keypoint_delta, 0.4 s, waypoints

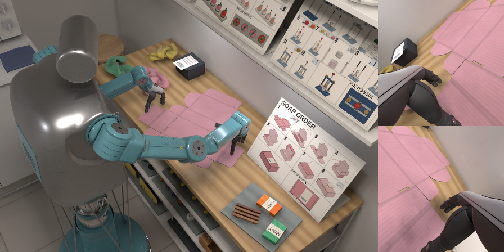R 238 1332 1177, -9 98 -18, 43 20 88, 93, tips 15 -7 124, 21 101 125, 4 102 125. L -135 1334 1428, -13 98 -15, -66 -20 -73, 93, tips 15 7 124, 21 -101 125, 4 -102 125. Base. Camera 2170, 2 72 70, 100 -2 0

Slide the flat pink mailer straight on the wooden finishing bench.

R485514481499502505500500495t500499500i500500500m500499500 L490513489502502506499499497t500501500i500500500m500501500 B500500500
